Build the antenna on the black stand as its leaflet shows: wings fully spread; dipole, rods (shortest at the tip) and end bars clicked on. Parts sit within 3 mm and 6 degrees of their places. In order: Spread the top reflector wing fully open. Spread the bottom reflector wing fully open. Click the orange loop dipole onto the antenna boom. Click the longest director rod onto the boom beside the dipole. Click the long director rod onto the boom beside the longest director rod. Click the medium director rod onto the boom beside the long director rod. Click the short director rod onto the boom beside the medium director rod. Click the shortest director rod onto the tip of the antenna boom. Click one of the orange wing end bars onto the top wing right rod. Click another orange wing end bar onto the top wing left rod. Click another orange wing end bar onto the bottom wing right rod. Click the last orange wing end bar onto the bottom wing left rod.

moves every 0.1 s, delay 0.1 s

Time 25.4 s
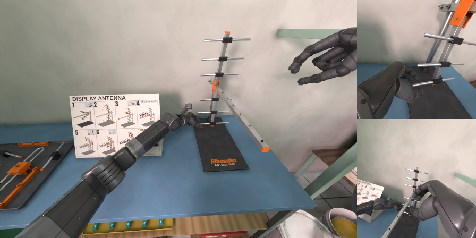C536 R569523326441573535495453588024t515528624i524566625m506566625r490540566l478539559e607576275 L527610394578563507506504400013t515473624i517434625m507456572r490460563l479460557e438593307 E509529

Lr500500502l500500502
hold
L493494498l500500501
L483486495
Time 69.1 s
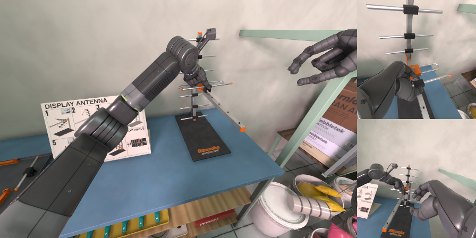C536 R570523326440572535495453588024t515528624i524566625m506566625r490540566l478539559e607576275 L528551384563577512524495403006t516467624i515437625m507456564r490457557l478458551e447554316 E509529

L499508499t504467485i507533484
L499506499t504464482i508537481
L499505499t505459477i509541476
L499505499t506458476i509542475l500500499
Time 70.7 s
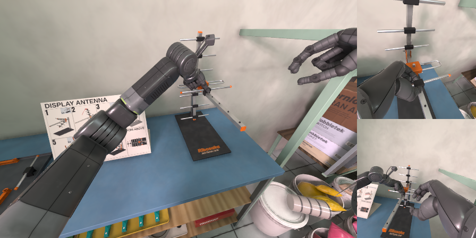C536 R570523327440572535495453588024t515528624i524566625m506566625r490540566l478539559e607576276 L528555383563577511524495403006t515467623i515437625m507455563r490457556l478458550e446557316 E509529

L499495500
hold
Lt505467485i507534483
L499497500t502488496i502513496
L499500500t500501500i500499500
Li500498500
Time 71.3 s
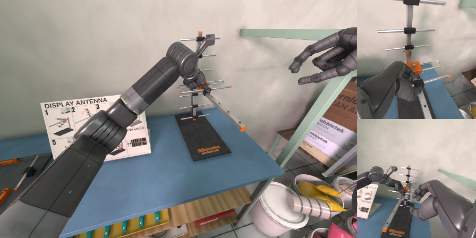C536 R570523326440572535495453588024t515528624i524566625m506566625r490540566l478539559e607576275 L528555383563577512524495403007t515468624i515437625m507455563r490457556l478458550e446557316 E509529

Lt500501499i500498500
Lt500501500i500497500
L499498500t500503500i500495500
L499487500
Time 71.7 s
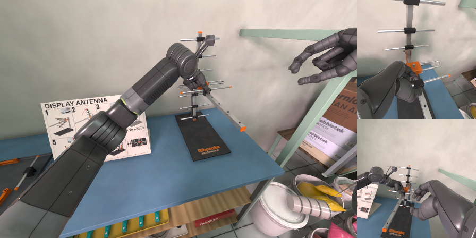C536 R570523326440572535495453588024t515528624i524566625m506566625r490540566l478539559e607576276 L528555383563577512524495403010t515470623i515435625m507455563r490457556l478458550e446557316 E509529

L496474500i500494500
L485469494500500500500
L473471487t500503500i500501500m500501505r500502503l500501501e479488499
L461482481501499500500i500503500m500501506r500502506l501502505e466498499
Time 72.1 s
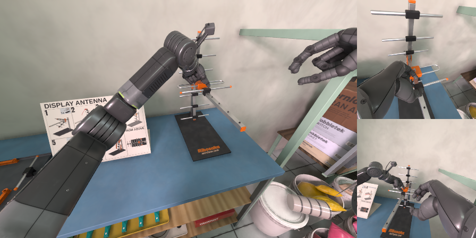C536 R570523326440572535495453588024t515528624i524566625m506566625r490540566l478539559e607576275 L526546382563577512524495403015t515472624i515429625m507455563r490457556l478458550e445552315 E509529

L455494479501498500500t500502501m499500506r500501505l501501504e459509497
L453500479m499500506r500500503l501501506
L453500479500499500500m500500502r500500502
L454500478m500500502r500500502l500501504
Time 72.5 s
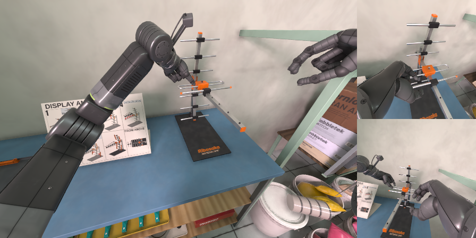C536 R570523327440572535495453588024t515528624i524566625m506566625r490540566l478539559e607576275 L508543375563576515526497404016t515475624i515432625m506456570r490459561l478460556e429554315 E509529

L454501477500499500500m500500502r500500502
L454503476501499500500r500500502
L456506474501499500500m500500502r500500502e458511481
L460512472500499500500
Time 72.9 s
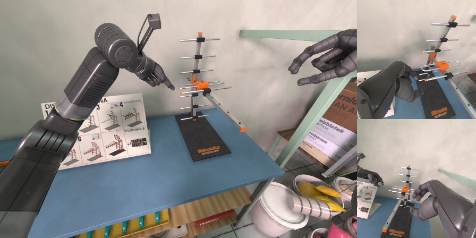C536 R570523327440572535495453588024t515528624i524566625m506566625r490540566l478539559e607576275 L488543365563576517528498404016t515475624i515432625m506456573r490459564l478461559e411560309 E509529

L463517469500499500500m500500501r500500501
L469522467500499500500
L474526465501499500500
L480530465501499500500
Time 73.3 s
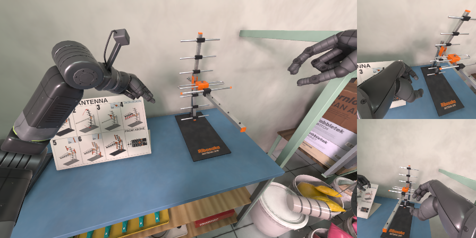C536 R570523327440572535495453588024t515528624i524566625m506566625r490540566l478539559e608577275 L472551353562576519530499405015t515475624i515432625m506456574r490459565l478461559e394566299 E509529

L484531466500498500500
L490526472
L494519480500500500500
L497510489
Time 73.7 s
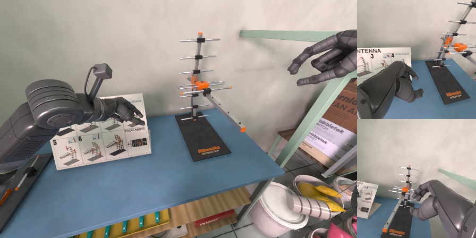C536 R570523327440572535495453588024t515528624i524566625m506566625r490540566l478539559e608577276 L465563339562575522533500406015t515475624i515432625m506456574r490459566l478461559e381572285 E509529

hold
hold
hold
B499503501
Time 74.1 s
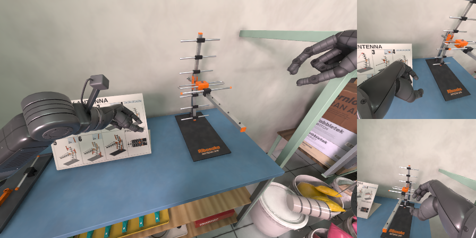C536 R570523327440572535495453588024t515528624i524566625m506566625r490540566l478539559e608577276 L464566336562575522533501405015t515475624i515432625m506456574r490459566l478461559e378572282 E509529

B496510504
B493521509
B489532513
B485541517
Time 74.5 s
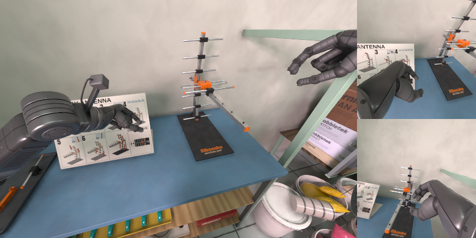C536 R570524327440572535496453588024t515528624i524566625m506566625r490540566l478539559e606576275 L464566336562576522532501405015t515475624i515432625m506456574r490459566l478461559e376572281 E509529

B482548520
B479555523
B478558524
B477561525
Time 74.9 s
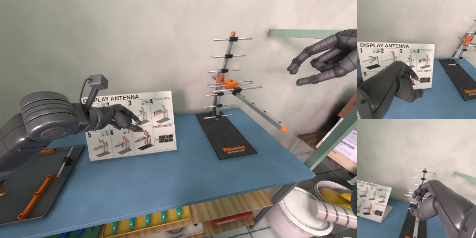C536 R570523327440572535495453588024t515528624i524566625m506566625r490540566l478539559e607576275 L464566336562575522533500405015t515475624i515432625m506456574r490459566l478461559e378572281 E509529

B478560525
B478558525
B480553523
B483547520
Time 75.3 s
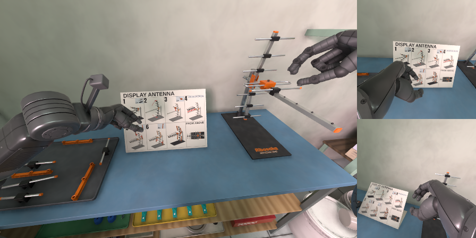C536 R570523327441572535495453588024t515528624i524566625m506566625r490540566l478539559e608577275 L464566336562575522532500405015t515475624i515432625m506456574r490459566l478461559e379572282 E509529

B486539516
B489530512
B493520508
B497509504
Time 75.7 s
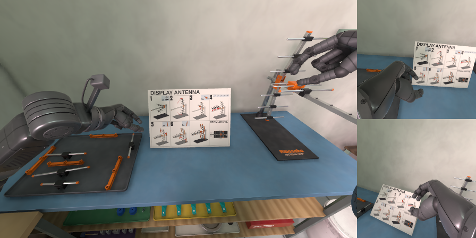C536 R571523327441572535495453588024t515528624i524566625m506566625r490540566l478539559e608577276 L465566336562575522532500405015t515475624i515432625m506456574r490459566l478461559e379572282 E509529

hold
hold
L489504499500501500500t500501500i500498500 B500500500
L472511498
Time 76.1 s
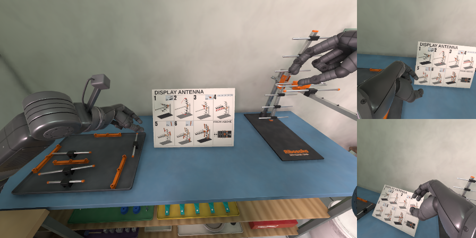C536 R571523327440572535496453588024t515528624i524566625m506566625r490540566l478539559e608577275 L465566336562575522532501405015t515475624i515432625m506456574r490459566l478461559e379572282 E509529

L460516496500502499500
L456519495499503499500
L455520496499504500500
L456520496500504500500e489430435
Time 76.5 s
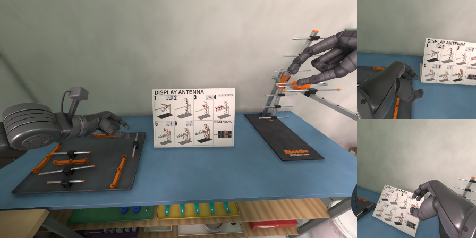C536 R570523327441572535495453588024t515528624i524566625m506566625r490540566l478539559e608577276 L450573335564575519529499404017t515476624i515430625m506456574r490459566l478461559e366563259 E509529

L455518497500503500500e500440449
L453517497500503500500e505459463
L452517497e504478472
L452515497500502500500
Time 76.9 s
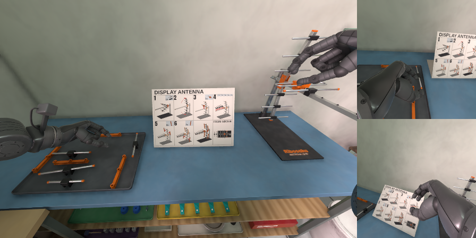C536 R570523327440572535495453588024t515528624i524566625m506566625r490540566l478539559e608576276 L430582334564575515524498403017t515476624i515430625m506456574r490459566l478461559e364538236 E509529

L451514497500503500500
L451513496500503501500
L452511496
L452510496500502501500
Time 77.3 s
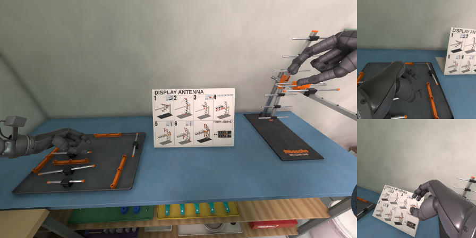C536 R570523327440572535495453588024t515528624i524566625m506566625r490540566l478539559e608577276 L405590333565575513521499402017t515476624i515430625m506456574r490459566l478461559e364541227 E509529

L453512496500503501500
L454514496501503502500
L458522497
L465529497500501501500
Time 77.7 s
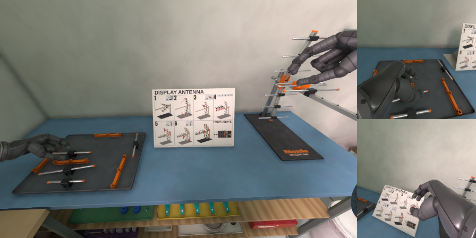C536 R570523327440572535495453588024t515528624i524566625m506566625r490540566l478539559e608577276 L384596331564576511518500402017t515476624i515430625m506456574r490459566l478461559e363547226 E509529

L480529498500501501500
L493523499
L500513500
hold
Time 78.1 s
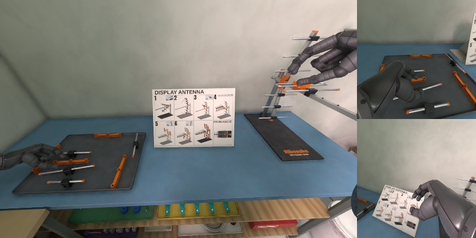C536 R570523327441572535495453588024t515528624i524566625m506566625r490540566l478539559e608577276 L377607331564576511517500401017t515476624i515430625m506456574r490459566l478461559e362550228 E509529

hold
hold
L501508499
L501518499
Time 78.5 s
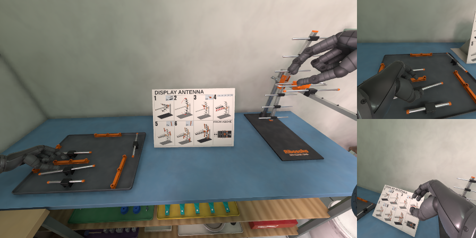C536 R570523327441572535495453588024t515528624i524566625m506566625r490540566l478539559e608577276 L377608331564576511517500401017t515476624i515430625m506456574r490459566l478461559e362550229 E509529

L502521500
L502519501t501496500i500501500
L501515500t501494500i500504500
L501511499500499501500
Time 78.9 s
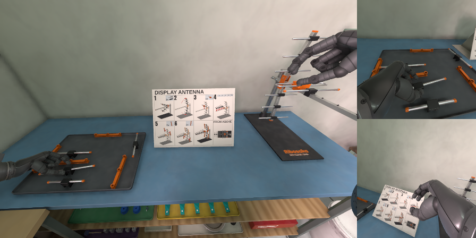C536 R570523327441572535495453588024t515528624i524566625m506566625r490540566l478539559e608577276 L377618331564576511517500401015t515474624i515430625m506456574r490459566l478461559e362552231 E509529

L501506499t500496500i500504500
Li500504500
Li500504500
Li499500500
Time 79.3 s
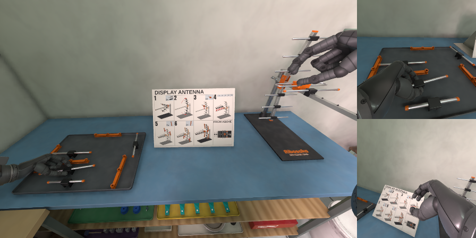C536 R570523327440572535495453588024t515528624i524566625m506566625r490540566l478539559e608577276 L377620331563577511518500402009t515470625i515435625m506456574r490459566l478461559e362553232 E509529

Lt500493498i500504499m500500499l501500499
L501496500t501488496i502509497m500500497r500500497l501500497
L501486500t501486495i502513496e500502494
L502473500t501487496i502513496m500500497r500500497l501500497
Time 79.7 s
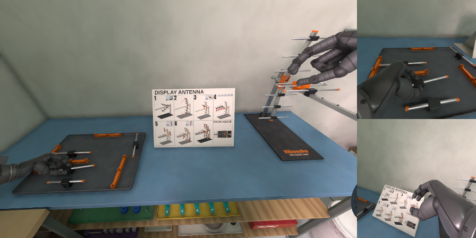C536 R570523327441572535495453588024t515528624i524566625m506566625r490540566l478539559e608577276 L377618331563577511518500402006t515467624i516435625m506456571r490460563l479461557e362553231 E509529

L509462500i502513496m500500497r500500497l501500498
L519459500500501500500m500500497l500500498
L532464502m500500497r500500497l500500498
L542473503500501499500
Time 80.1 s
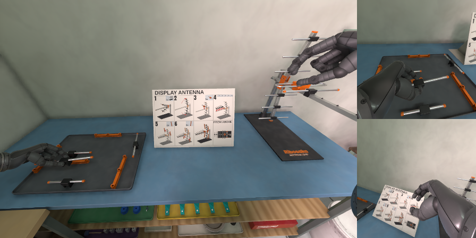C536 R570523327441572535495453588024t515528624i524566625m506566625r490540566l478539559e608577276 L383604332563577511517500401006t515468624i516436625m506456568r491460561l479461555e362550228 E509529

L547478504m500500497r499499497l500499498
L547479504
L548479504501501500500m500500497l500499498
L548479504
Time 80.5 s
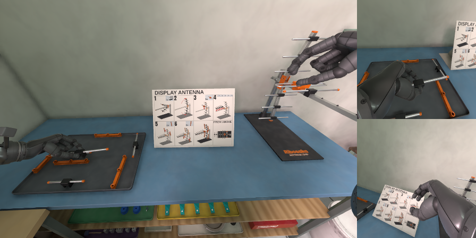C536 R570523327441572535495453588024t515528624i524566625m506566625r490540566l478539559e608577276 L405593334563577511516500401006t515468624i516436625m507456565r490459557l479460552e363545229 E509529

L548479504500501499500m500499498r500499499l500499499
L548479504
L548479504501501499500
L547479504501501499500r500499499l500499500
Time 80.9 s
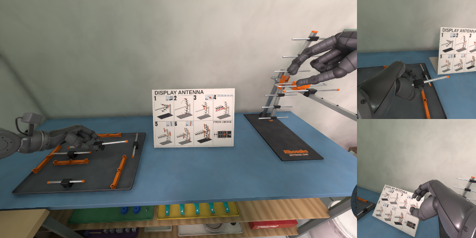C536 R570523327441572535495453588024t515528624i524566625m506566625r490540566l478539559e608577276 L423586335564576510514501401007t515468624i516436625m507455563r490458557l478459551e362544234 E509529

L547479504
L548479504500501499500
L547479504
L546479503
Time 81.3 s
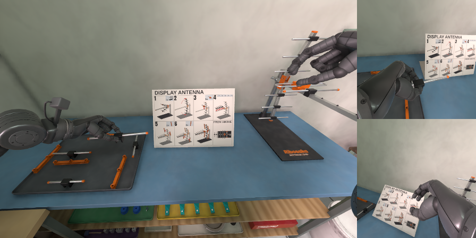C536 R570523327441572535495453588024t515528624i524566625m506566625r490540566l478539559e608577276 L444577337565576509513501401007t515468624i516436625m507455563r490457556l478458551e363553248 E509529

L547478503501500499500
L546479503501501499500
L538484502
L528488501
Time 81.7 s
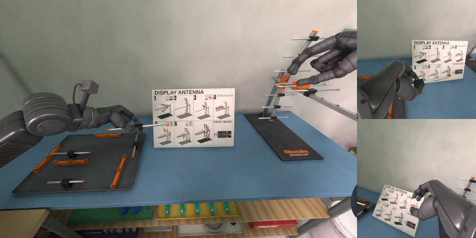C536 R570523327441572535495453588024t515528624i524566625m506566625r490540566l478539559e608577275 L465568339566575509512502401007t515468624i516436625m507455563r490457556l478458551e374568276 E509529

L514493500
hold
Lt502487496i501513496
hold
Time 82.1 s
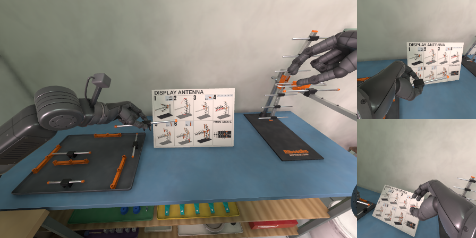C536 R570523327440572535495453588024t515528624i524566625m506566625r490540566l478539559e608577276 L468566339566575509512502401007t515468624i516436625m507455563r490457556l478458551e376569280 E509529

hold
hold
B501498499
B504490494
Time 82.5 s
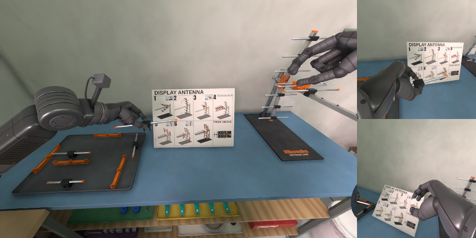C536 R570523327440572535495453588024t515528624i524566625m506566625r490540566l478539559e608577276 L468566339566575509512502401007t516468624i515436625m507455563r490457556l478458551e376569280 E509529

B509478488
B514466481
B518456476
B520449472
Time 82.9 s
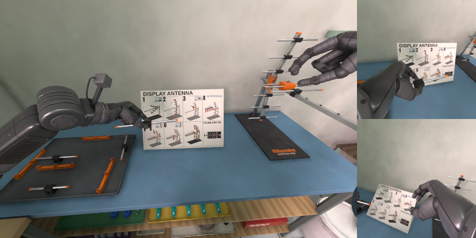C536 R571523327441572535496453588024t515528624i524566625m506566625r490540566l478539559e609577275 L470566339566575509512502401007t516468624i515436625m507455563r490457556l478458551e378569281 E509529

B522444469
B523442468
B523443468
B521445469
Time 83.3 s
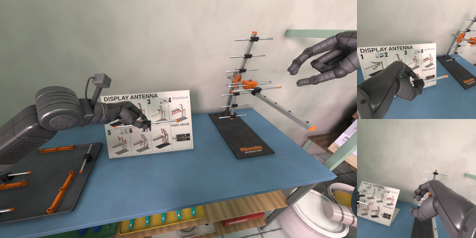C536 R570523327440572535495453588024t515528624i524566625m506566625r490540566l478539559e604577276 L468566339566575509512502401007t516468624i515436625m507455563r490457556l478458551e372569278 E509529

B519449472
B518456476
B514467481
B509477487
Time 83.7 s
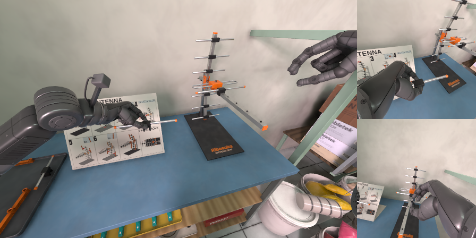C536 R570524327440572535496453588024t515528624i524566625m506566625r490540566l478539559e606577275 L468566339565575509512502401007t516468624i515436625m507455563r490457556l478458551e374569279 E509529

B505488494
hold
hold
hold
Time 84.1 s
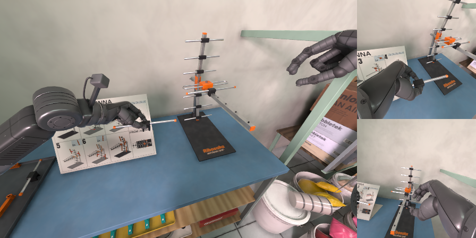C536 R569523327440572535495453588024t515528624i524566625m506566625r490540566l478539559e607576276 L468566339566575509512502401007t516468624i515436625m507455563r490457556l478458551e376569279 E509529

hold
hold
hold
hold
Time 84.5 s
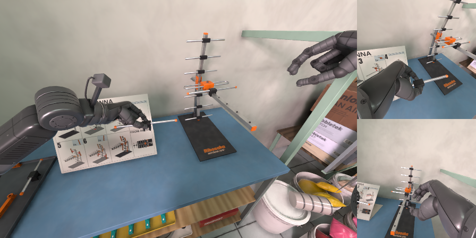C536 R570523327440572535495453588024t515528624i524566625m506566625r490540566l478539559e607577276 L468566339566575509512502401007t516468624i515436625m507455563r490457556l478458551e376569280 E509529

hold
L503486502502497500500t501488497
L507472506504494500500
L514461510505493501500
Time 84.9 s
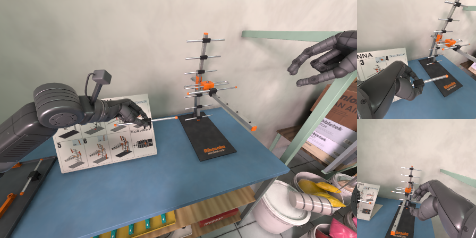C536 R570523327441572535495453588024t515528624i524566625m506566625r490540566l478539559e608577276 L470561341565574514516504401007t516468624i515436625m507455563r490457556l478458551e380568284 E509529

L522457514505492501500
L531460516504492500500
L538466518503493500500
L543475519501496501500
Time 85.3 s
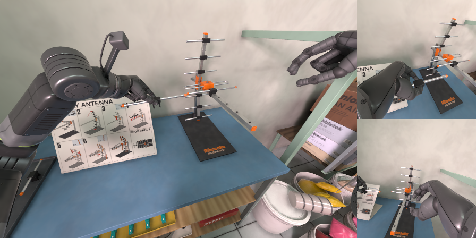C536 R570523327441572535495453588024t515528624i524566625m506566625r490540566l478539559e608577275 L480546347563574524526510404007t516468624i515436625m507455563r490457556l478458551e392562298 E509529

L547482519500497501500e549480528
L549489519499498500500e547483522
L549494518499500500500e545487517
L550497518498501500500
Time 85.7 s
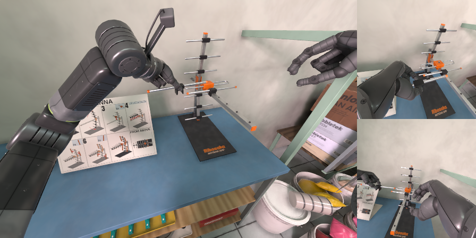C536 R570523327440572535495453588024t515528624i524566625m506566625r490540566l478539559e607577275 L501539356561575525529509405007t516468624i515436625m507455563r490457556l478458551e413554310 E509529

L549499518497501500500
L550500519
L550502519498500499500
L546508517497501499500
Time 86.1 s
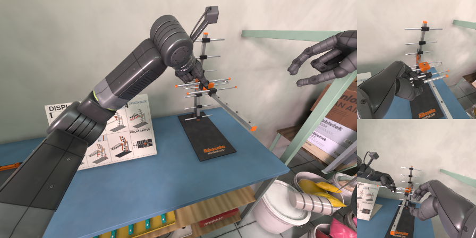C536 R570523327440572535495453588024t515528624i524566625m506566625r490540566l478539559e607577275 L523539364561576522528505404007t516468624i515436625m507455563r490457556l478458551e434549315 E509529

L542515515498501499500e538498500
L526522510499500499500
L509523504
L500515501
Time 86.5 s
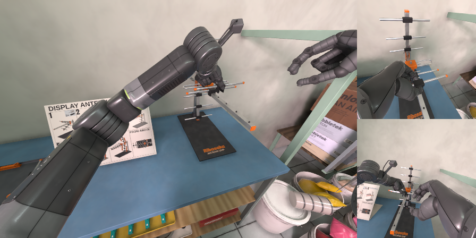C536 R570523327440572535495453588024t515528624i524566625m506566625r490540566l478539559e607576275 L538548370561577519527502404007t516468624i515436625m507455563r490457556l478458551e449550315 E509529

hold
hold
hold
L499503501500501500500t501484495i503517495
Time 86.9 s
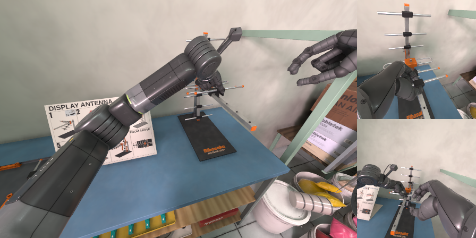C536 R570523327440572535495453588024t515528624i524566625m506566625r490540566l478539559e607576275 L539549370561577519527502404007t516468624i515436625m507455563r490457556l478458551e449551315 E509529

L499508502499502500500t502473489i505527489m500500501r500500501
L499509502t503468485i506531485
L498508500t503468486r500499500
L498508499t503470487i506530486
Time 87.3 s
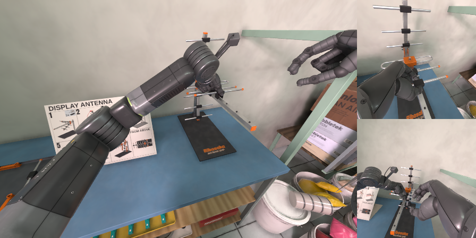C536 R570523327440572535495453588024t515528624i524566625m506566625r490540566l478539559e607576275 L539553371562577517526501403006t515467624i515437625m507455563r490457557l478458551e448554316 E509529

L499506499t504465483i507534482
L499504499t506458476i509540476
L499504499t506457475i509541475m500500499
L499506499i509542475
